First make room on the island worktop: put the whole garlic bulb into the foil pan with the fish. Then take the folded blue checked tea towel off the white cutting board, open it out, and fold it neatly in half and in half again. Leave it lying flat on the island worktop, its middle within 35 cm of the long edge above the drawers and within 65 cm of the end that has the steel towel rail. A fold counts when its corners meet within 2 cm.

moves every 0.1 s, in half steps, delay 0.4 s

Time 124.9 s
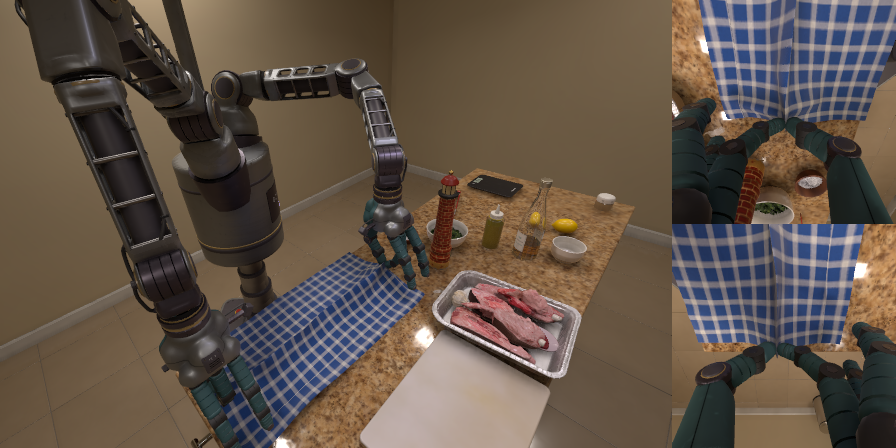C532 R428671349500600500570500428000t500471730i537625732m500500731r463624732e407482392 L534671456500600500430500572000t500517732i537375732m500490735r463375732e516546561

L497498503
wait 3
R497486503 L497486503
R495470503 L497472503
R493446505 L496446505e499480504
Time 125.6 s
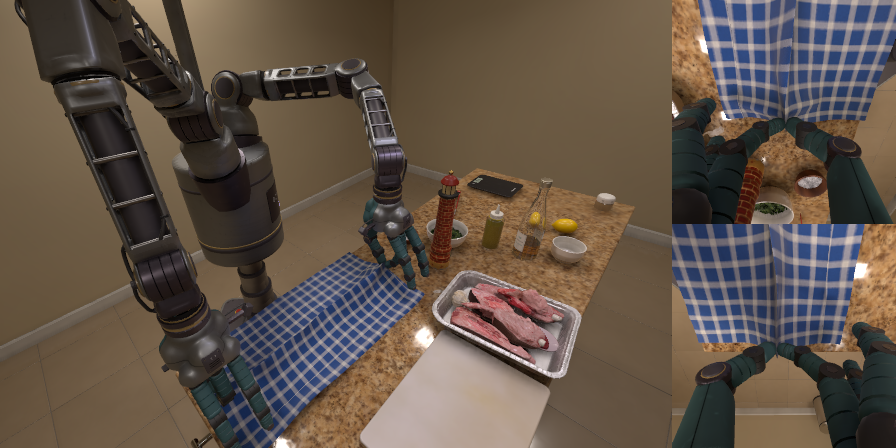C532 R428671350500600500570500428000t500471730i537625732m500500731r463624732e407482392 L534671456500600500430500572000t500517732i537375732m500490735r463375732e516546561

R492428507 L495426509e499470504
R491414505 L493412512e497456510
R488410508 L491408511e495454509
R484410513 L487408516e496458512
R481412518 L482410519e495456516
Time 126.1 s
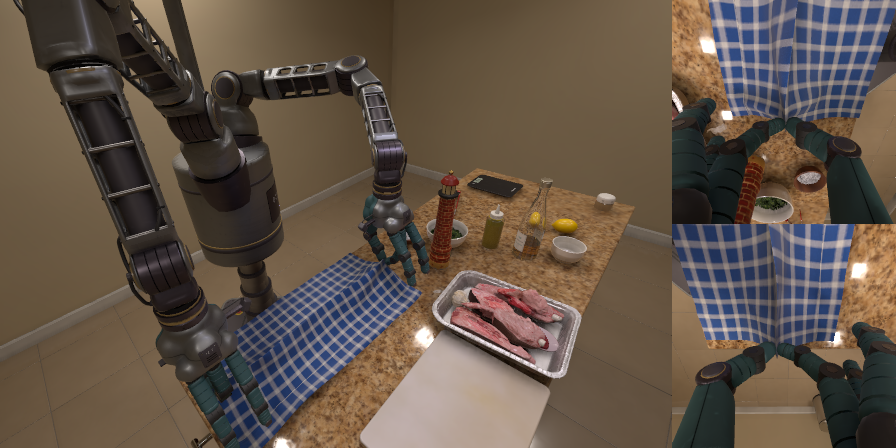C532 R427666350500600500570500428000t500471730i537625732m500500731r463624732e405478395 L534666456500600500430500572000t500517732i537375732m500490735r463375732e516542562

R472416526 L476414530e494452523
R465420534 L467420538e493454528
R456430545 L458428546e492456535
R449440551 L450438552e493460541
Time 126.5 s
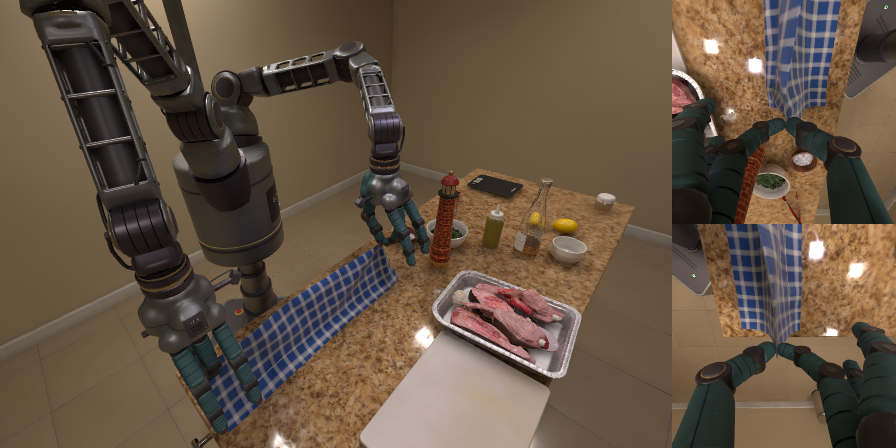C532 R425647351500600499570499428000t500471730i537625732m500500731r463624732e402465407 L532647459501600499430501572000t500517732i537375732m500490735r463375732e516532567

R444454557503500503500 L445452559e492462545
R440468562 L440468562e492470548
R435486565505500504500 L437486565e494480546
R435498565 L436498567e495486547
